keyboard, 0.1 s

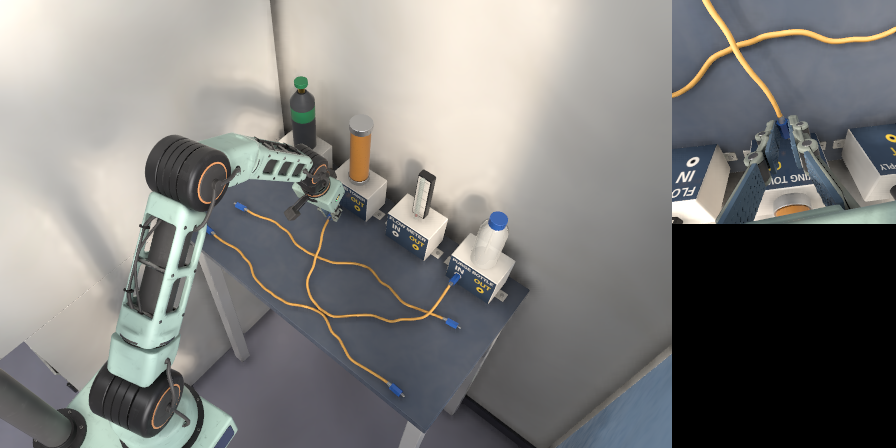R -16 1105 819, 16 94 29, -87 0 50, 14. Base. Camera 1167, 0 82 58, 100 0 0

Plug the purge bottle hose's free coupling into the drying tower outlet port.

> d8 f1 s1 e3 x14
